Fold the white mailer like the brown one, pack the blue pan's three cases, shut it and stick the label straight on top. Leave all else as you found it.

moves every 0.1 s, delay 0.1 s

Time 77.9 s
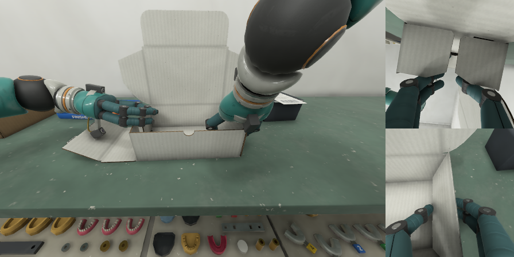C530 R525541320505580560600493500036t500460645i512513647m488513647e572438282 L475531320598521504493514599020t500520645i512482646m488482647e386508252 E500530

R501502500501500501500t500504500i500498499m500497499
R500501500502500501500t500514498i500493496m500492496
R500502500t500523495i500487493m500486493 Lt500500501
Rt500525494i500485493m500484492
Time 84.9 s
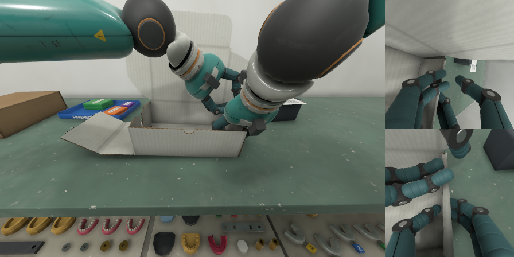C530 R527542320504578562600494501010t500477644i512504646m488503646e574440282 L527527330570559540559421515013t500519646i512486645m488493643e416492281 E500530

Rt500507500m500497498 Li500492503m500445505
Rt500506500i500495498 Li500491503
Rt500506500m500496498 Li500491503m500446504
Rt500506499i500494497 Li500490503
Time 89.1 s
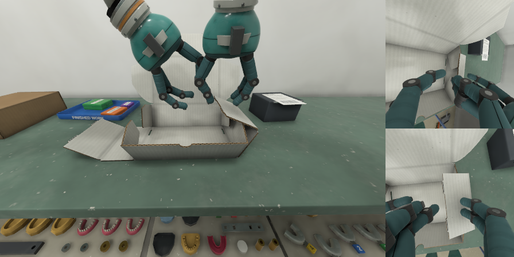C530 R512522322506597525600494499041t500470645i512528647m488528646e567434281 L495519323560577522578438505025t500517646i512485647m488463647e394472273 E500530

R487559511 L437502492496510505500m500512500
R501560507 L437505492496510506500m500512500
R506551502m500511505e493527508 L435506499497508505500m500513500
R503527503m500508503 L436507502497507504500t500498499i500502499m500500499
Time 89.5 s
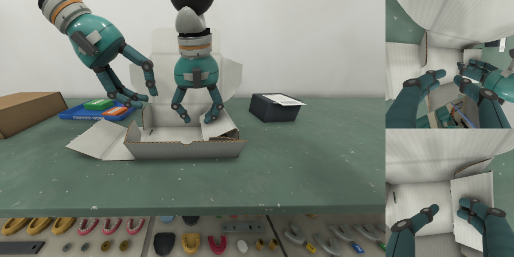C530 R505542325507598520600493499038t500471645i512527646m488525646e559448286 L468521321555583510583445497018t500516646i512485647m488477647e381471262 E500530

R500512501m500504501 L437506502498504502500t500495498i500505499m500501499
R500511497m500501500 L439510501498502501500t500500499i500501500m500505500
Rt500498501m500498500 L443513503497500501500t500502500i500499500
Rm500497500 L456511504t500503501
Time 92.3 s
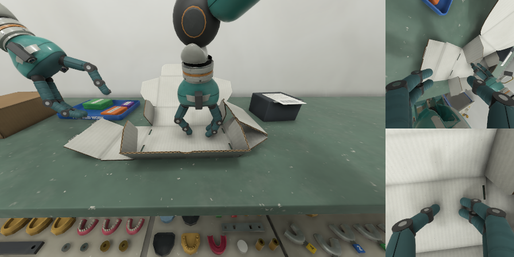C530 R505545326505597525600496498036t500472645i512527647m488524646e559448286 L443524325567574495568442546082t500550646i512451647m488451648e378474258 E500530

R501509498502500499500m500506501 L523499505478478490500t500514499i500485499m500485499e505504506
Rm500507502 L522499505478479490500t500509499
R500509498501500499500m500508502 L522498505479479490500
R501509499502500499500t500488502 L522499505479479490500
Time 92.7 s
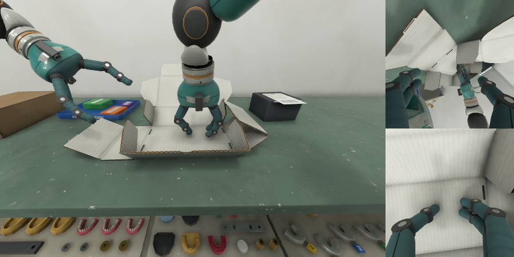C530 R505544326505596528600496498038t500471645i512527647m488525646e559447285 L453522326578562496540455580111t500565645i512437646m488437647e380476260 E500530

R501508499502500499500m500509502 L522499505478479489500t500501500i500499500
R501508499502500499500t500489502 L521499507477481489500t500499500
Rm500510503 L520498511475484488500t500499500
Rt500491502m500510503 L519498514474487486500
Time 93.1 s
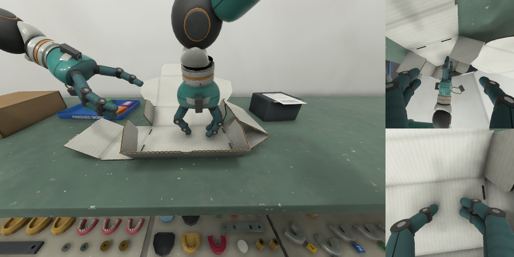C530 R505544326505595531600496497040t500469646i512527647m488526646e559446285 L462521329588548500509483598112t500565645i512436646m488436647e382480262 E500530

Rt500492502m500510503 L518498516473489485500
Rt500493501 L517498516474490485500
Rt500494501m500510502 L517498516474489485500
Rt500495501 L517500515475490486500
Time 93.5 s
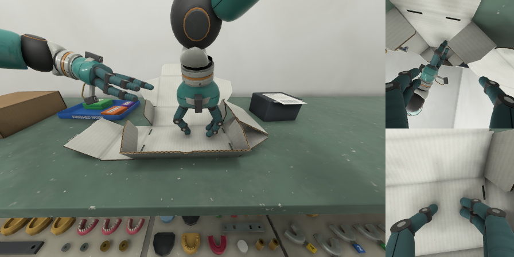C530 R505544326505595531600496497042t500468646i512527647m488527646e559446285 L470519336596528500493523597112t500565645i512436646m488436647e390488267 E500530

R502509499t500496501m500511502 L511504511482493492500
L505509507490496497500
Rt500497501m500511503 L502511506493498499500
L501513504494499500500
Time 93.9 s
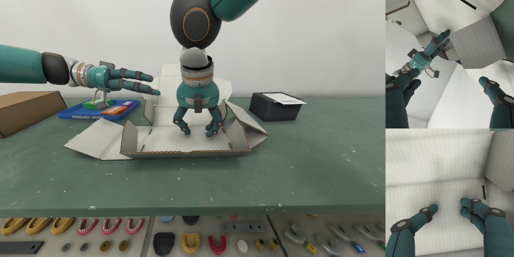C530 R504544326505595531600496497041t500469646i512527647m488527646e559446285 L473522339598520502489543590112t500565645i512436646m488436647e394491269 E500530

Rt500498500 L502511499
L501508492500500500500
Rt500498500 L500503487502500500500
Rt500499500 L500498485503500500500
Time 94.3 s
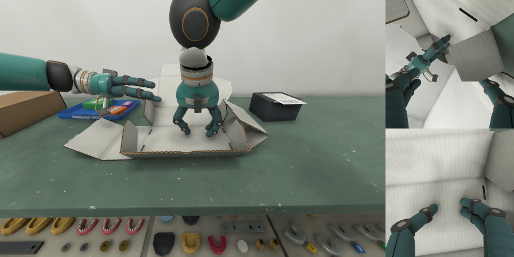C530 R504544326505595531600495497041t500469646i512527647m488527646e558446285 L474525336598521503488544589112t500565645i512436646m488436647e392493267 E500530

L501497484503501500500
L501498484502501500500
Rt500500501 L501499484502501500500
L501501484502501500500e488495490
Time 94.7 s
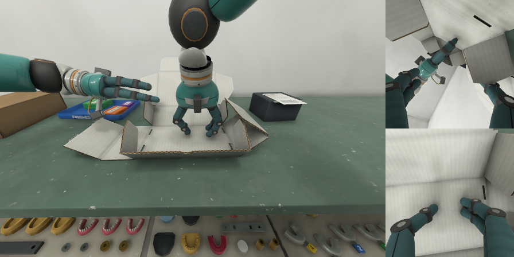C530 R504544326506595531600495497041t500469646i512527647m488528646e558446285 L474523329598520503489541591112t500565645i512436646m488436647e387492262 E500530

Rt500501500 L501502484502501500500e489496491
Rm500511502 L501503485502500501500
L501504485501500500500
L500505485501501500500
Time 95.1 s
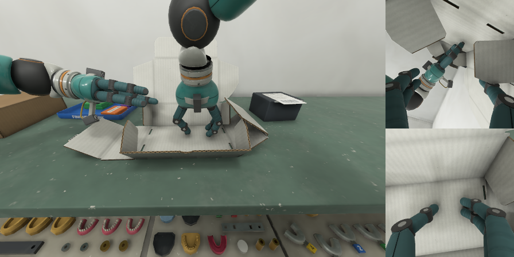C530 R504544326505595531600495498041t500470646i512527647m488528646e558446285 L474524322598521503489537592112t500565645i512436646m488436647e382491258 E500530

L500506486501501500500
Rt500501500 L500507488501500500500t500500501
Rm500510503 L501505493
L500504497t500500501
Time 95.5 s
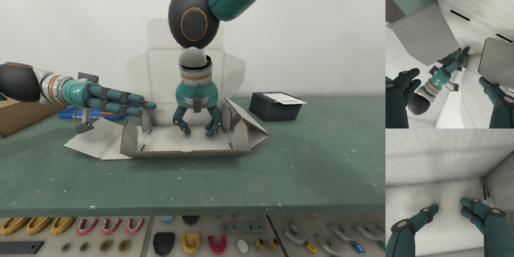C530 R504544326505595531600495498041t500470646i512527647m488529646e558446285 L474525317598521503490534593112t500565646i512436646m488436647e379491255 E500530

hold
Rm500509503 L500502500499501500500t500499500
hold
hold
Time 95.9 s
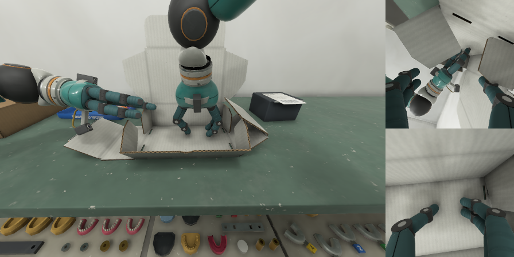C530 R504544326506595531600495498040t500470646i512527647m488528647e558446285 L474526317598521502490534593112t500565646i512436646m488436647e379491255 E500530

Rt500502500 Lt500500499
hold
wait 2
L500504500501500501500t500498500i500503500m500502500
L500506500503501502500t500496501i500504501m500503501
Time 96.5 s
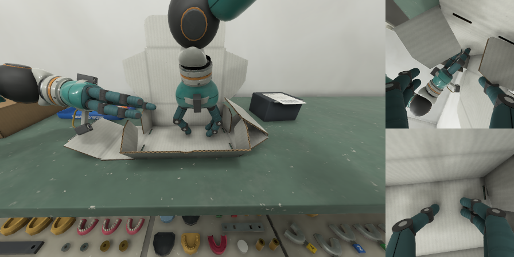C530 R504544326506595531600495498039t500472646i512527647m488528647e558446285 L474526316598522502490533594111t500564645i512436646m488437647e379491255 E500530

L500506499503501502500t500488502i500510502m500509502
Rt500500499 L500506499503501502500t500486502i500511502m500511502
L500507499504501502500t500481501i500515501m500515501
L500506500504501503500t500485500i500512500
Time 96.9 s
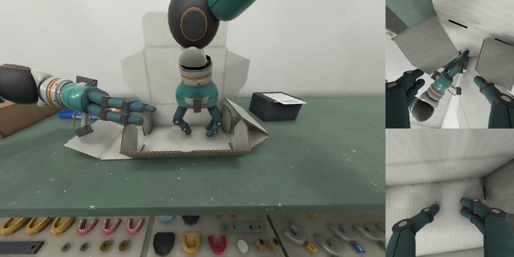C530 R504544326506595531600495498039t500472645i512527647m488528647e558446285 L474528316597524502491527596086t500551647i512448648m488447649e379491254 E500530

Rt500499500 L501505499504501503500t500486499i500511500m500511500
L500505499504501502500t500490498i500509499m500509499
L500506500503501502500t500513498i500493498m500494498
L500505500503501502500i500493498m500493498
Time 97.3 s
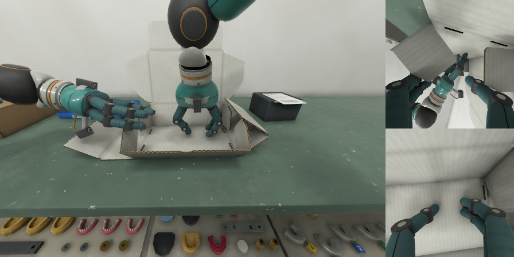C530 R504544326506595531600494498039t500471645i512527647m488528647e558446285 L474530315596528502492520598064t500539646i512457647m488458648e379491254 E500530

L500504501t500518499i500491499
L499505503499500501500t500510499i500498500m500500499
Rm500510502 L500504505m500502500
L500504505497500499500t500494500i500504500m500503500
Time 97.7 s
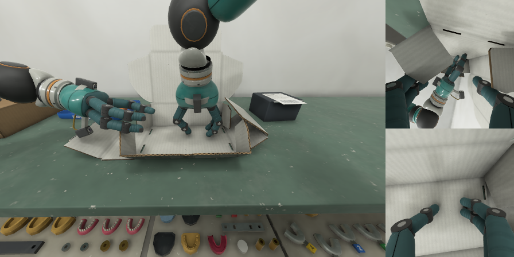C530 R504544326506595531600494498039t500471645i512527647m488528647e558446285 L473530315595530503492518598087t500554645i512449646m488452646e379490255 E500530

L501503504t500483500i500511500m500508500
L501503504498500499500t500475499i500517500m500513500
Rt500500501m500510503 Lt500475497i500519499m500516499
L500502503499500500500t500478496i500520498m500518498
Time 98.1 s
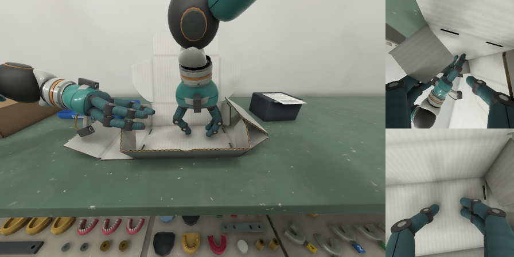C530 R504544326506595531600494498039t500471645i512527647m488528646e558446285 L474530316596529502492521597053t500532644i512461646m488463646e379490255 E500530

L500503503499500500500t500508501i500500501m500498500
Rm500510503 L500503504t500512503i500498502m500495501
Rt500499500 L500503504i500495502
L500502503500499500500t500502501i500502501m500500501
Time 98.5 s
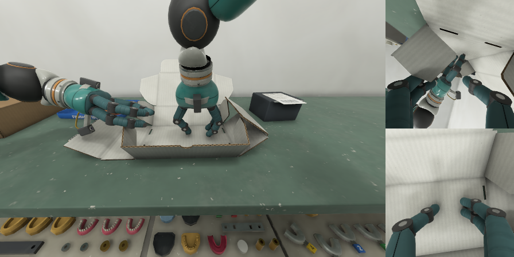C530 R504544326506595531600495498039t500472646i512527647m488528646e558446285 L473530317596530501492522597056t500536646i512462647m488464647e380490256 E500530

L500502503i500504500m500502500
Rt500499500 L500502504t500495500m500504500
L500503504500500499500i500506500m500504500
L500503504t500494500m500505500
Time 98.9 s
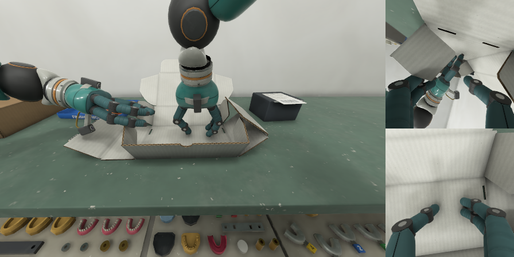C530 R504544326506595531600495498039t500471645i512527647m488528646e558446285 L473530318596529502491523597051t500533646i512464647m488467647e380491256 E500530

Rt500499500 Li500506500m500505500
L500502504t500495500i500506500m500505500
L500503504501500500500i500506500m500505500
Rt500499501 L500503504t500495500i500507499m500505500
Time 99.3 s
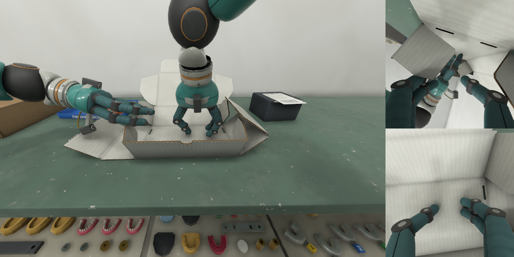C530 R504544326506595531600495498039t500471645i512527647m488528646e558446285 L473530319596529502491523597041t500528646i512468647m488472647e381491257 E500530

L500503503i500507499m500505500
L500503503502500500500t500494500i500507500m500505500
L499503504i500506500m500504500
Rt500498500 L499504504502500500500t500495500i500506500m500505500
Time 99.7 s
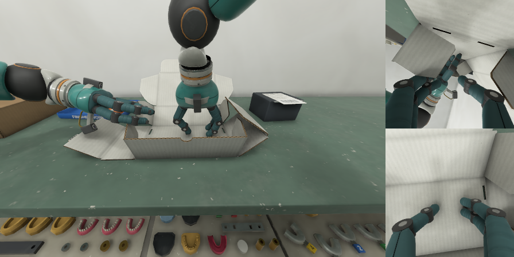C530 R504544326506595531600495498039t500471646i512527647m488528647e558446285 L473531320596529502491522597029t500522646i512474647m488478647e381491258 E500530

L500504504503501500500i500506500m500504500
L500504503503501500500i500506500
L500504502i500506500m500502500
L500505501t500496499i500503499m500503499
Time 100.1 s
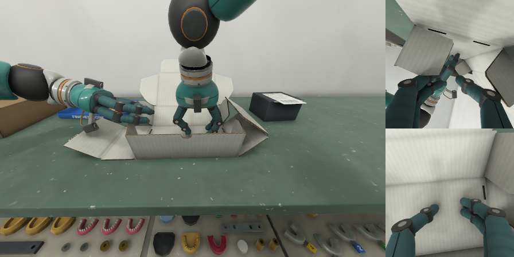C530 R504544326506595531600495498040t500471646i512527647m488528647e558446285 L472531321596529502492519598022t500519646i512479647m488482647e382492258 E500530

Lt500499500i500504499m500501500
Rm500511503 L501506500
Rt500499500 Li500503500
Lt500501500
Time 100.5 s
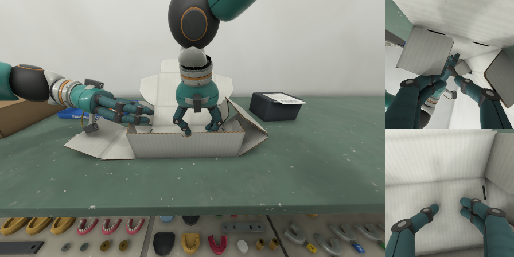C530 R504544326506595531600495498040t500471646i512527647m488528647e558446285 L473531322596529502492519598018t500518646i512483646m488483647e382492258 E500530

hold
hold
L501489500i500499500
L500475502500500499500t500504500i500495501m500496500
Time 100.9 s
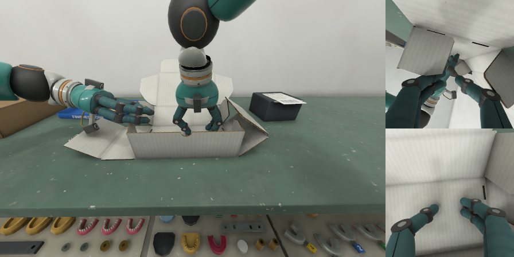C530 R504544326506595531600494498040t500471645i512527647m488528647e558446285 L473530321595530501492520598018t500519646i512484646m488483647e382491258 E500530

L500468511495498496500t500512500i500486500m500488500
Rt500500501 L499473519489496494500t500515500i500484500m500485500
Rt500501500 L500485527486496493500
L500495532486496494500
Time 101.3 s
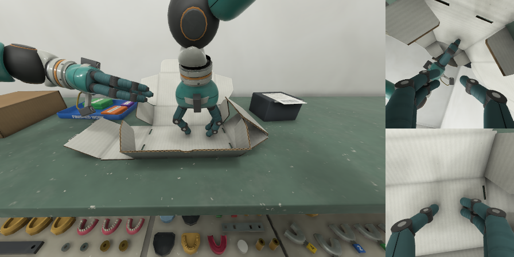C530 R504544326506595531600495498040t500471646i512527647m488528647e558446285 L472519328597523502490533594045t500532646i512470647m488470647e384488262 E500530

L502504533488497497500
L503507530491498499500
L502507520495499500500
Rm500510502 L501504510498499500500
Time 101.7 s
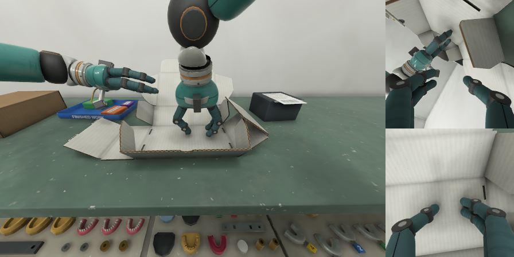C530 R504544326506595531600495498039t500471646i512527647m488528647e558445285 L473520340598521502489545588050t500534646i512467646m488467647e394490270 E500530

L500503504
hold
hold
hold
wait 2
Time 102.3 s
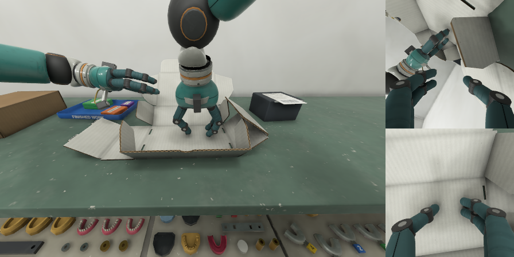C530 R504544326506595531600495498040t500471645i512527647m488528646e558446285 L473521341598521503488546588050t500534646i512467646m488467647e395490270 E500530

hold
Rt500499500 L501501501
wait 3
L500503502499495500500t500495500i500505500m500505500
L500504503499491500500
L500505503499489500500t500495500i500505500m500505500
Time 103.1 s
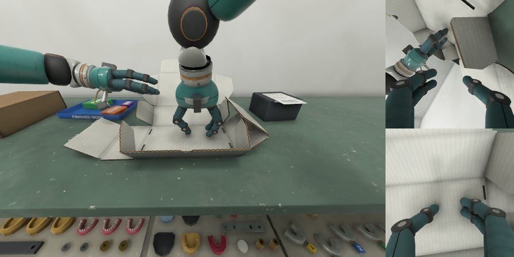C530 R504544326506595531600495498040t500471645i512527647m488528646e558446285 L473522342597521509482546587044t500531646i512470647m488470647e393491268 E500530

L500504504499489500500i500502500
L502507504499489500500t500491498i500506499m500507499
L504508506500489499500t500497499i500502499m500502499
L506511507500489499500t500499500i500501500m500501500
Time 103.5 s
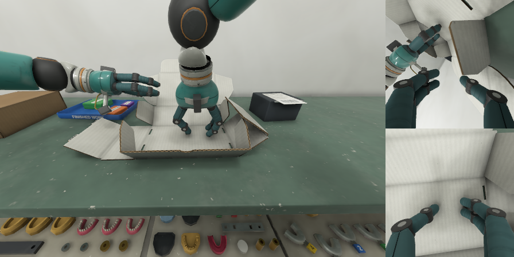C530 R504544326506595531600495498040t500471645i512527647m488528646e558446285 L474524344595521525468547582032t500525645i512475646m488475646e388493264 E500530

L508512507500490500500t500503501
L506511502500493500500
Rm500510503 L503508496m500499500
L500503491499501500500
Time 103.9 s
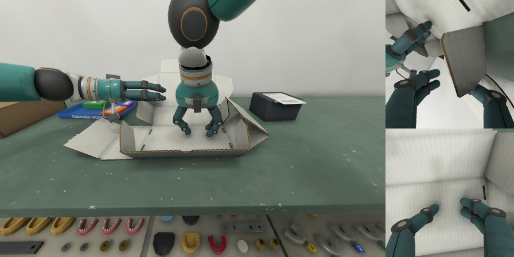C530 R504544326506595531600495498040t500471645i512527647m488528646e558446285 L476529344592520534460547579036t500527646i512474646m488474647e387496262 E500530

L500498489
L500497488500502500500
L501497487500503500500
Rt500500501 L501498486500505500500
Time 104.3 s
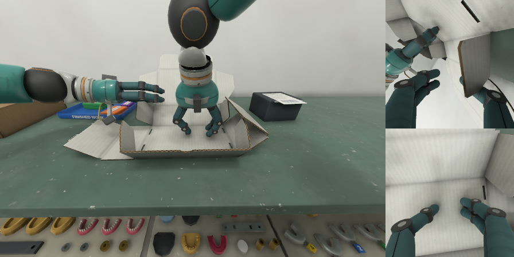C530 R504544326506595531600495498040t500471645i512527647m488528646e558446285 L476527339593521531463547580037t500528646i512474646m488474646e385494259 E500530

L500499486499506500500
L500499486499507500500
L500500486499508500500
Rt500499500 L500501486499508500500
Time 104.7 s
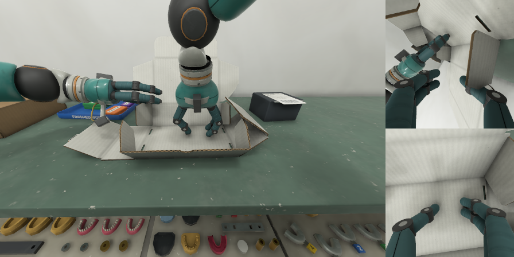C530 R504544326506595531600495498039t500472646i512527647m488528647e558446285 L476526332595521521471548583037t500528646i512474646m488474646e383493258 E500530

L500502487499508500500
L500503487499509500500
L500504487499509500500
Rt500499500 L499505487499508500500
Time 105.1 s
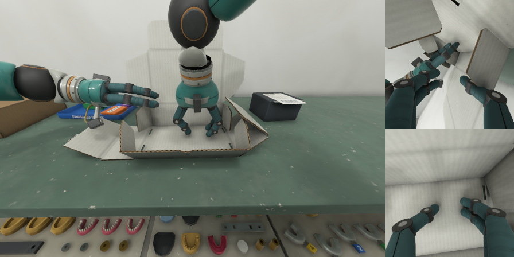C530 R504544326506595531600495498039t500471646i512527647m488528647e558446285 L476527326597521509482548586037t500527646i512474646m488473646e383493259 E500530

L499505488499507500500t500500499
L500505493499505500500
L501505498
L500506500t500501500
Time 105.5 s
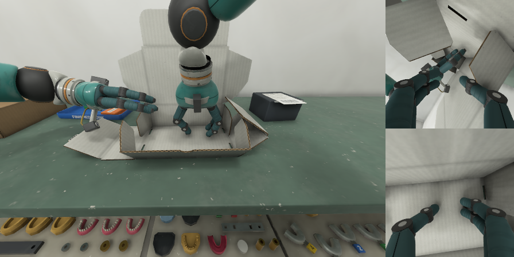C530 R504544326506595531600495498040t500471646i512527647m488528647e558446285 L475527323598521502488548587036t500526645i512474646m488473646e384493259 E500530

L500506501e501500500
Le501500501
Lt500503501
L500505502t500504501
